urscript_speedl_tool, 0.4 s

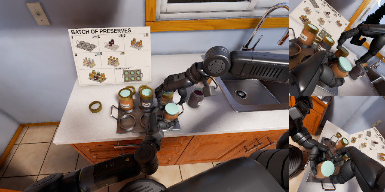R 103 427 334, 1 100 0, -98 1 22, 68, tips 14 6 125, 24 88 126, 6 90 125, -10 42 57, -22 41 52. L 107 496 315, 80 28 53, 56 0 -83, 60, tips 15 -10 124, 24 -85 125, 6 -85 125, -10 -40 63, -21 -40 57. Base. Head -20 50. Camera 565, 0 76 65, 100 0 0

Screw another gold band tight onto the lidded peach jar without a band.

speedl(in_tool([-0.158, 0.154, -0.009, 0.00, -0.01, 0.51]), a=5) # right
rq_move(10) # right
set_thumb([0.001, -0.017, 0.000]) # right
set_index([-0.002, 0.014, 0.000]) # right
set_middle([0.000, 0.015, 0.001]) # right
set_ring([0.000, -0.004, 0.014]) # right
set_little([0.002, -0.004, 0.010]) # right
speedl(in_tool([0.000, -0.002, 0.000, 0.00, 0.00, 0.00]), a=5) # left
rq_move(136) # left
set_thumb([0.001, -0.008, -0.004]) # left
set_index([0.000, 0.011, -0.004]) # left
set_middle([-0.001, 0.009, -0.002]) # left
set_ring([0.000, 0.000, -0.010]) # left
set_little([-0.001, 0.000, -0.004]) # left
set_base([0.000, 0.000, 0.000])
set_head([0.00, 0.00])
